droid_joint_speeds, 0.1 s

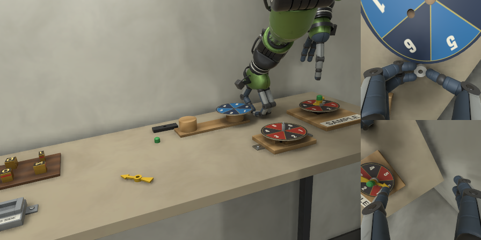R joints -1 28 63 17 -116 27, 623 -187 123, 22 0 -98, 89 -40 20, 126, tips 0 -75 146, 12 74 147, -12 74 147. L joints -25 25 45 -37 -42 -121, 613 21 1, 2 0 -100, 98 21 2, 15, tips 0 17 129, 12 -16 131, -12 -14 131. Torso joints 804. Camera -224 502 352, 90 -25 -35, -30 -95 -9

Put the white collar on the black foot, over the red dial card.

[0.00, 0.00, 0.00, 0.00, 0.00, 0.00, 0.00, 0.000, 0.000, 0.000, 0.000, 0.000, 0.000, 0.000, 0.000, 0.000, -0.02, -0.22, 0.68, 0.24, -0.40, -0.33, 0.99, 0.000, 0.000, 0.000, 0.000, 0.000, 0.000, 0.000, 0.000, 0.000, 0.000]
